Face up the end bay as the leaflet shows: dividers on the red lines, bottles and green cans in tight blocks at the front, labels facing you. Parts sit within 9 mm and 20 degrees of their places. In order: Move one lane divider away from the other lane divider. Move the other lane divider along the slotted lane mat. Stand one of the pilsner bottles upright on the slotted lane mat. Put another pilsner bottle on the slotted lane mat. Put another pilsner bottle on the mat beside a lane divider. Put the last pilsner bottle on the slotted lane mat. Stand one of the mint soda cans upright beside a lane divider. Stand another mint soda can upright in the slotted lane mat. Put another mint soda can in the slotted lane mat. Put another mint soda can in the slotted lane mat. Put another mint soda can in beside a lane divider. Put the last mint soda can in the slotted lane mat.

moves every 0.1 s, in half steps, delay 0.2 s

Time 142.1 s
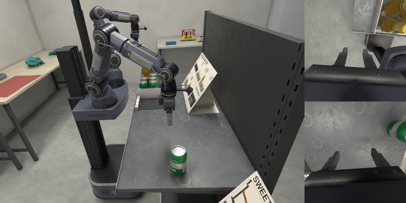C530 R510631422500600502494502400084e448540454 L457602658500600500498500400041e397526610

R513504379499508499500
R511502399
R509502422497504500500
R505500453
R500498476499502499500
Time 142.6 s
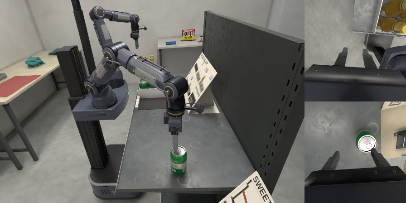C530 R514633389500600501485501401084e458558441 L457602658500600500498500400041e397526610

R500496492
hold
hold
hold
hold
R497498503
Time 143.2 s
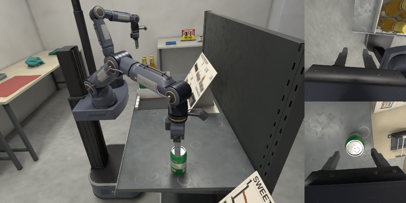C530 R515633382500600500484500401084e460564437 L457602658500600500498500400041e397526610

R499498504
hold
hold
hold
R496522502
R496546502
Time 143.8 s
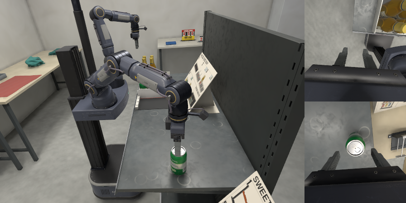C530 R515633383500600500484500401084e460564438 L457602658500600500498500400041e397526610

R497556500
R499552501500500500460
R499536501500500500460
R499516501499500499460
R499504501
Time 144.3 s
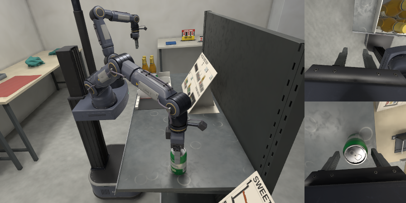C530 R515645383499600500484500401084e461566436 L457602658500600500498500400041e397526610

R499498501500500500460
R499498501500500500490
R499498501500500500490
R499498501500500500490
hold
